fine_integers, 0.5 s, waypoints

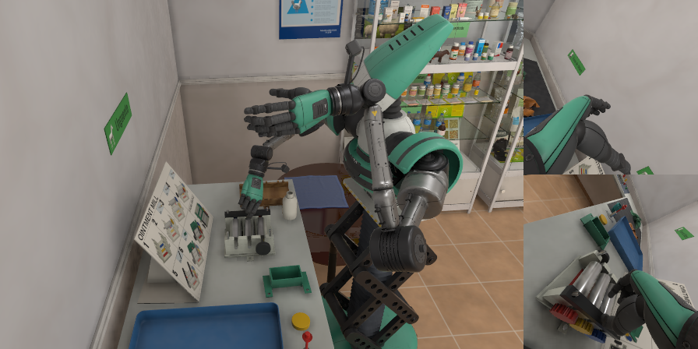R 417 -163 110, 37 -7 -93, 21 98 1, 19, tips 12 23 124, 15 70 125, 6 44 74, -10 40 66, -21 39 60. L 456 195 673, 74 -66 -11, -66 -75 4, 96, tips 15 12 123, 21 -106 124, 4 -106 125, -13 -107 122, -28 -104 102. Base. Camera 667 940 986, -22 -81 -53, -96 28 -2
41734,-16251,11011,2882,27415,-441,1901,1190,2270,12428,1486,6975,12549,644,4366,7388,-977,3979,6621,-2145,3894,5960,45633,19472,67306,19090,-6858,16883,9600,1504,1197,12309,2111,-10564,12424,396,-10618,12530,-1256,-10691,12154,-2808,-10440,10220,0,0,0

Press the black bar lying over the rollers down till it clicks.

41842,-16428,8490,2892,27474,-415,1743,1888,2556,12419,1461,6959,12540,635,4396,7400,-982,3974,6612,-2132,3873,5977,45206,19647,67255,19091,-6809,16856,9600,1502,1195,12310,2112,-10563,12425,396,-10616,12531,-1257,-10692,12154,-2809,-10439,10221,-2,8,3
